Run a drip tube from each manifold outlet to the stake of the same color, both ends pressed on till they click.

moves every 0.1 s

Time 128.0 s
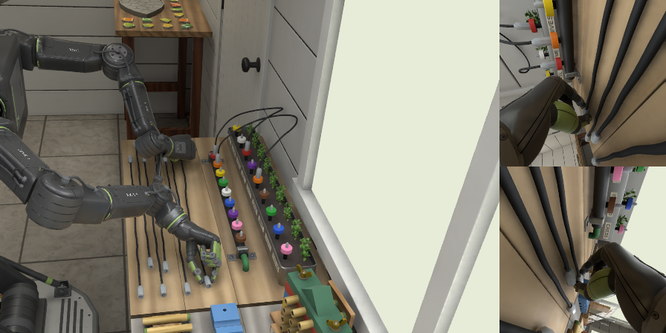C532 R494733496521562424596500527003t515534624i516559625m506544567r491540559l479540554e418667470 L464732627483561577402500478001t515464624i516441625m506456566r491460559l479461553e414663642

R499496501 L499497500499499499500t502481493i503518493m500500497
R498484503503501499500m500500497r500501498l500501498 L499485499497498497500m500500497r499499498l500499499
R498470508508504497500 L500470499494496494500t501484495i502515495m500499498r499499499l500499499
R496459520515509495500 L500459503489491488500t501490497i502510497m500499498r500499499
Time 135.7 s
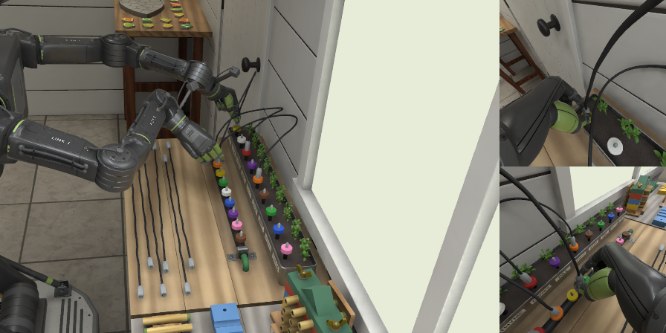C532 R493705593549577541562502421003t515535624i516559625m507545563r490543556l478542550e437676518 L507706649545589489480499402000t516463624i516441625m507455563r490457556l478459551e409662661

L497512498
L497512498
hold
L498511498
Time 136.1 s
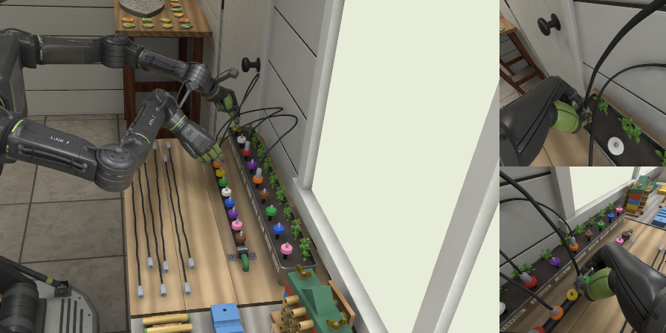C532 R492705593549577541562502421003t515535624i516559625m507545563r490543556l478542550e437676518 L506706649546588490480499402000t517463624i517441625m507455563r490457556l478459551e409663661

hold
R500499500
hold
hold
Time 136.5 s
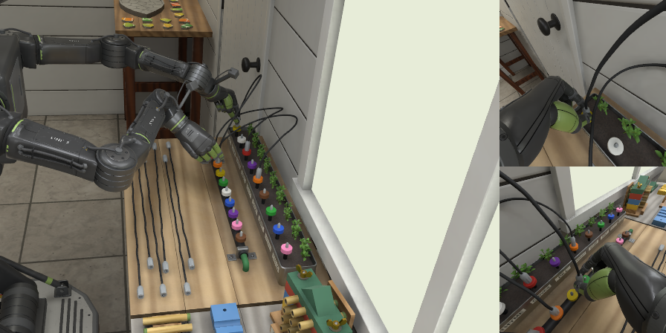C532 R493705593549577541562502421003t515535624i516559625m507545563r490543556l478542550e437676518 L506706649546588490480499402000t517463624i517441625m507455563r490457556l478459551e409663661

L497513498
L497516498
L496518498
L497515497
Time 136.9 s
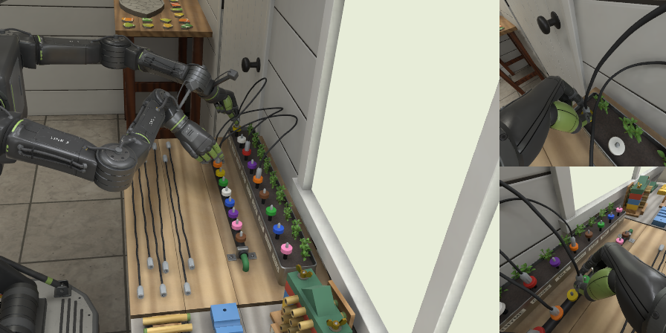C532 R493705593549577541562502421003t515535624i516559625m507545563r490543556l478542550e437676518 L506708649546588490480499402000t517463624i517441625m507455563r490457556l478459551e409664661

L497515497
hold
hold
hold
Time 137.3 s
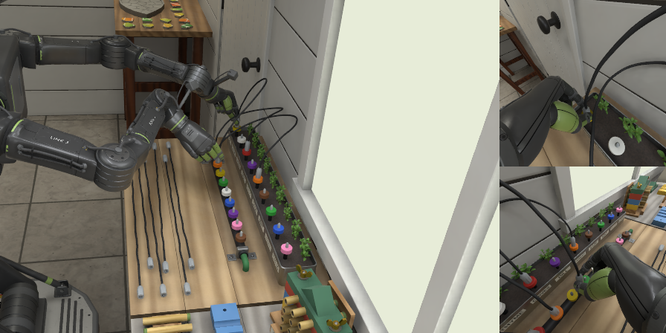C532 R493705593549577541562502421003t515535624i516559625m507545563r490543556l478542550e437676518 L506708649547588490480499402000t518463624i517441625m507455563r490457556l478459551e409664661

R500500502 L497506498t502471486i505530485
R501502504 L498498498t501487496i502513496
R501503505 L498497498t500501500i500499500
R500502506 L496496498t500503500i499498500
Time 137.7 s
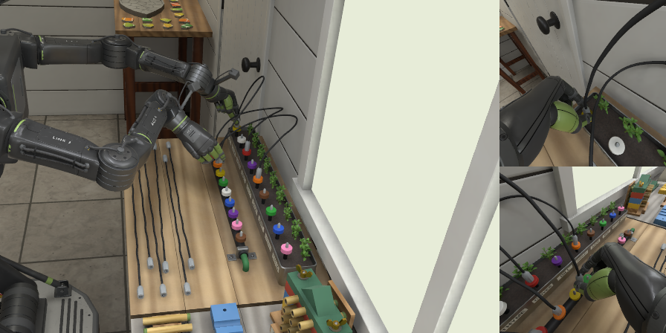C532 R494707594549577541562502421003t515535624i516559625m507545563r490543556l478542550e437677520 L506707649545589489480498402003t517465624i517439626m507455563r490457556l478459551e409663661

R500502506 L488490500t500504500i499496500e497492509
R500503506 L479481503t499510500i499493499m500502503r500500503l500500502
R500504506 L470471507t499508500m500502504r500501504l500501503
R501504506 L463466510t498506500i499496500m500501508r500502507l501502506
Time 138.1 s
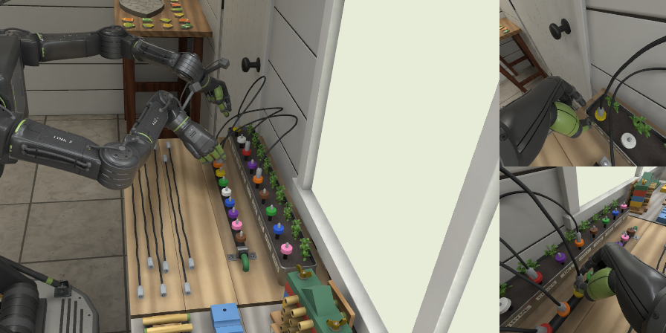C532 R494709597549577541562502421003t515535624i516559625m507545563r490543556l478542550e437678523 L496698651545589489480498402014t516473624i516432625m507457566r490458559l478459553e405659670

R501504504 L463467512
R500504503 L467471512i500501500m500500503r500499503l500500503
R500504501 L475479509i500501500m500500502r500500502l500500502
R500502500 L483485506m500500502r500500502l500500502
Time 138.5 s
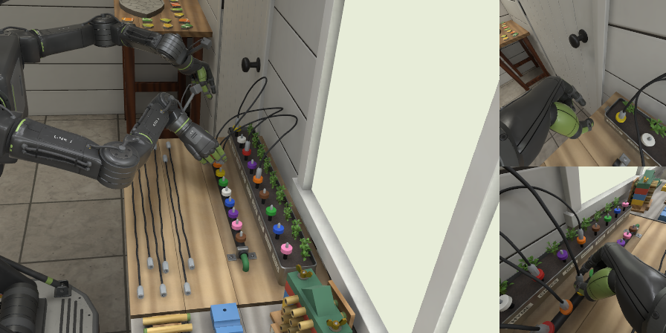C532 R495711599549577541562502421003t515535624i516559625m507545563r490543556l478542550e437679524 L484688656545589489480498402015t515474624i515432625m507457572r490459564l478460558e397655682

L491492502r500501502
R499500499 Lm500499502
hold
hold
hold
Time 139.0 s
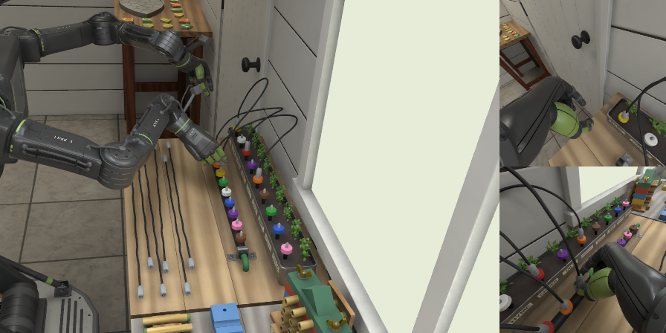C532 R495711599549577541562502421003t515535624i516559625m507545563r490543556l478542550e437679525 L483687657544589489480498402016t515475624i515432626m507456574r490459565l478461559e395654683

R498501500t501509497i502490497l501499501 Ll500500501
R497504500t502514495i503485494m500500501
R497506500t502515495i503484494
R499505499t501516495i502484494m500499500e500500501
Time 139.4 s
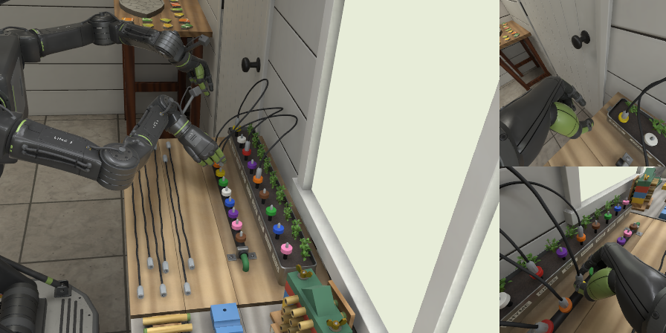C532 R494713599549577541562502421002t515535624i517558625m507545563r490543556l478541551e436680525 L483687657544589489480498402016t515475624i515432626m507456574r490459566l478461560e395654683

R499505499m500500499
R499504499
R499504499500500501500
R499503499
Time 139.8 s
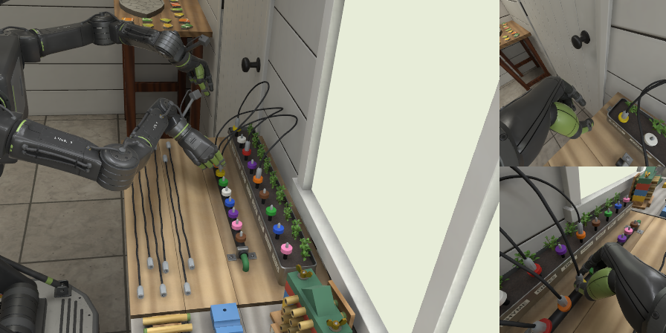C532 R494715599549577541562502421002t515535624i516559625m507545563r490543556l478541551e436680525 L483687657544589489480498402016t515475624i515432626m507456574r490459566l478461560e395654683

hold
R499501499
Rt502519493i503480492
Rt503522491i505477490
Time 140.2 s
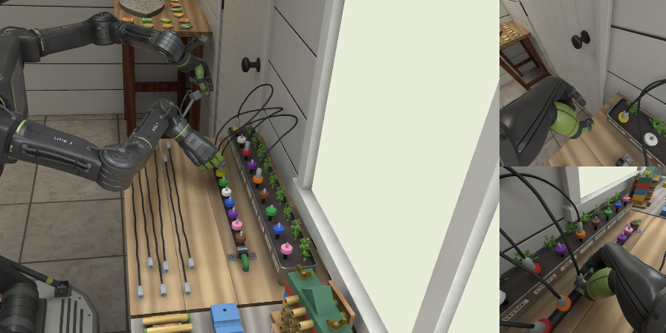C532 R494715599548577541562503421002t515535624i516559625m507545563r490543556l478541551e436681525 L483687657544589489480498402016t515475624i515432626m507456574r490459566l478461560e395654683

Rt503526489i505474488
R499500500499500502500t504530485i506470484
R500499500495500506500t504533483i507467482
R501499501492500509500
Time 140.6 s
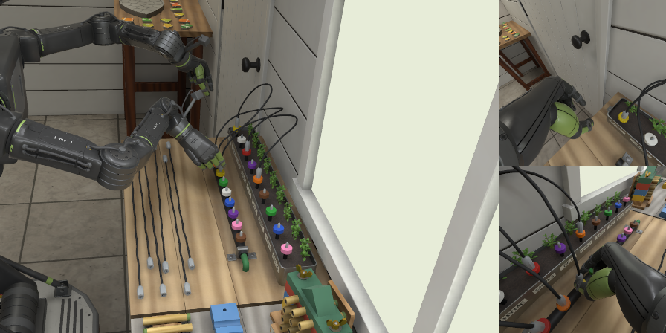C532 R494716599545580538562503421000t515537623i516559625m507545563r490543556l478541551e436680526 L483687657544589489480498402016t515475624i515432626m507456574r490459566l478461560e395654683

R501498502491500511500t503531485i506468483l500501500
R500500501492500509500
R498503500495500505500t504532484i507466481
R497506499
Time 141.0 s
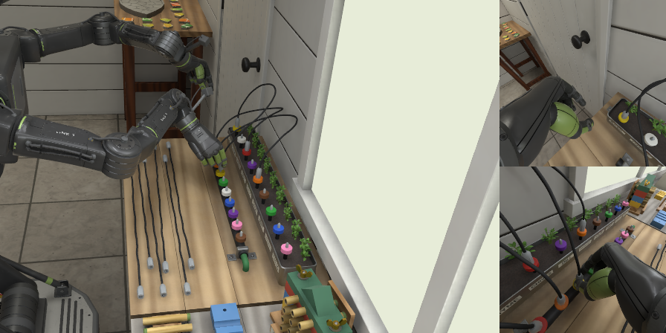C532 R494716600535589529561502421000t515537623i516559625m507545563r490543556l478542551e437677532 L483687657544589489480498402016t515475624i515432626m507456574r490459566l478461560e395654683

R497510499 L499498499
R497511499
R497510499
hold
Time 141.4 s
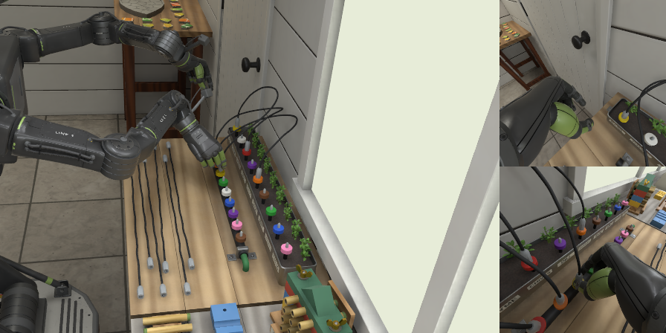C532 R494717599536589529561501421000t517536624i516558625m507545563r490543556l478542551e436678532 L482687657545589489480498402016t515475624i515432626m507456574r490459566l478461560e395654683

hold
R497512499
R496515499
R496516500
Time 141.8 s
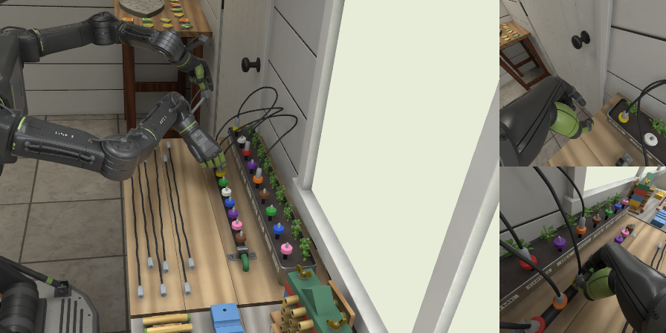C532 R494718599536589529561501421000t518536624i516558625m507545563r490543556l478542551e436678532 L483687657544589489480498402016t515475624i515432626m507456574r490459566l478461560e395654683

R497514500
hold
hold
hold
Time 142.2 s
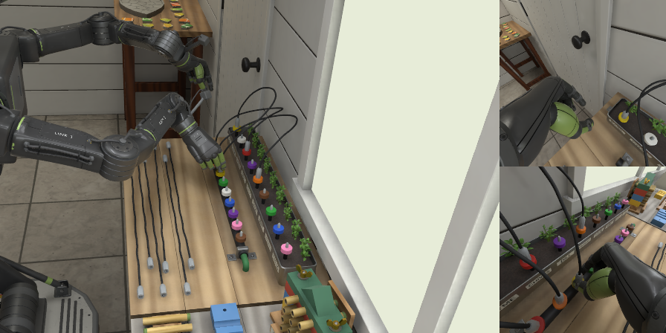C532 R494718599537588529561501421000t518536624i516558625m507545563r490543556l478542551e436679532 L482687657545589489480498402016t515475624i515432626m507456574r490459566l478461560e395654683

hold
hold
R498505500t501525489i505474488e501497502 L496501497503503503500t500497500i500503500
R498498500t500509497i501491497 L491503494506506507500t501492498i501509498l501500499e499492500
R498498500t500499500i500501500 L486504491509508510500t500497500i500503500l501500500e500491499
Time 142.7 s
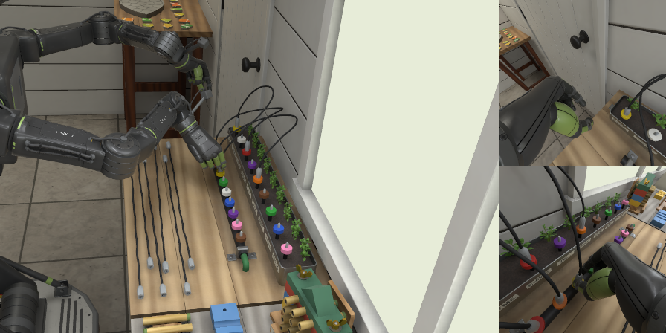C532 R494718599535589529561501421001t518536624i516559625m507545563r490543556l478542551e437677532 L481688656540591491476502403011t515472624i515435625m507456574r490459566l478461560e395653683

R497497499t500497500i500503500 L482504489511511511500t500490498i501510497m500500499r500500499l501500499
R490489493t501495500i500504500 L480505488512512513500t499502501i499497501m499500500r500500501l500501500
R483480485500500500500t499490500i500508500m500499505r500499502l501498503 L480506488512512513500
R481472471495497502500t498492501m500499504r500498506l500499503 L480505486512512513500m500500501
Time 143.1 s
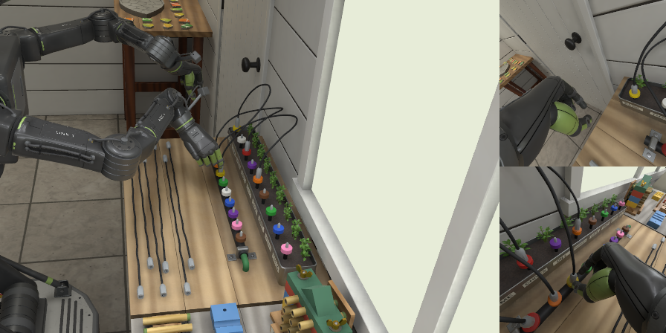C532 R490714597535589529562502421009t518530624i516564625m507545563r490543557l478542552e437676528 L472691652523597503458513410007t515469624i515437625m506456574r490460566l479461559e396650682

R483470458490493504500t498495500i500504500m500499508r500499504l500499504 L480507487513512513500
R491473450484489506500t498499500i499500500m500499507l500499502 L482508487513512513500
R497478446479485507500m500500506r500500502l501498504e501475459 L484508488512512513500
R500481444477484508500m500500502e498473460 L486509489512511514500e506491491
